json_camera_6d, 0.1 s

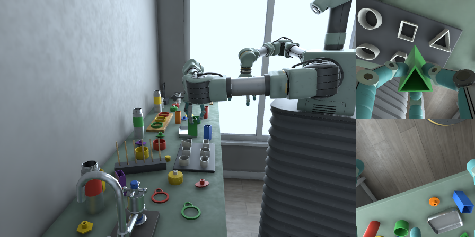R 370 -104 1386, 2 95 31, -87 17 -47, 142, tips 0 -82 147, 71 41 147, -71 41 147. L 72 8 1167, 2 95 30, -64 -22 74, 22, tips 0 18 147, 17 -10 147, -17 -10 146. Base. Camera 546, -2 -95 -31
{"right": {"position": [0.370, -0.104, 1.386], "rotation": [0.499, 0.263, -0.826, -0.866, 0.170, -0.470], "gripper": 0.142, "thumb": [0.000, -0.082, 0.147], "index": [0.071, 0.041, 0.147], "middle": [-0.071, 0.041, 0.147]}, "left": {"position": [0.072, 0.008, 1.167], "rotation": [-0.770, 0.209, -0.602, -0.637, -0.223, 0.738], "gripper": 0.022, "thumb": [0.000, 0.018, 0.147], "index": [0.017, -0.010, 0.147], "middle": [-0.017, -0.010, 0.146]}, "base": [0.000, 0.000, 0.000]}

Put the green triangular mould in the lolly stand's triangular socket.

{"right": {"position": [0.370, -0.104, 1.387], "rotation": [0.499, 0.263, -0.826, -0.866, 0.170, -0.470], "gripper": 0.142, "thumb": [0.000, -0.082, 0.147], "index": [0.071, 0.041, 0.147], "middle": [-0.071, 0.041, 0.147]}, "left": {"position": [0.075, -0.002, 1.189], "rotation": [-0.787, 0.204, -0.582, -0.617, -0.239, 0.750], "gripper": 0.008, "thumb": [0.000, 0.011, 0.144], "index": [0.007, -0.004, 0.142], "middle": [-0.007, -0.003, 0.142]}, "base": [0.000, 0.000, 0.000]}
